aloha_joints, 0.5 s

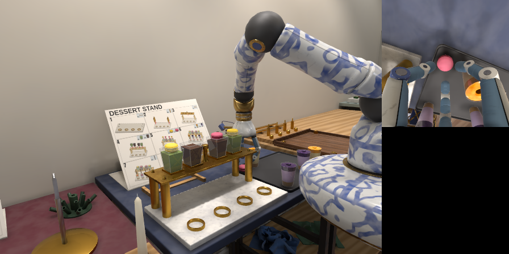R joints -50 56 -62 112 63 56 53, 486 29 58, -1 0 -100, -14 -99 0, 40, tips 0 -28 147, 24 14 146, -24 14 147. Torso joints 524. Base. Camera -152 753 399, 78 -58 -22, -61 -79 -4
[-0.877, 0.973, -1.089, 1.962, 1.093, 0.969, 0.932, 0.28, 0.000, -0.028, 0.147, 0.024, 0.014, 0.146, -0.024, 0.014, 0.147, 0.524, 0.000, 0.000, 0.000]

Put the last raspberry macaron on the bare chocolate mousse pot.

[-0.843, 1.012, -1.020, 1.964, 1.158, 0.905, 0.885, 0.34, 0.000, -0.032, 0.147, 0.027, 0.016, 0.146, -0.027, 0.016, 0.147, 0.524, 0.000, 0.000, 0.000]
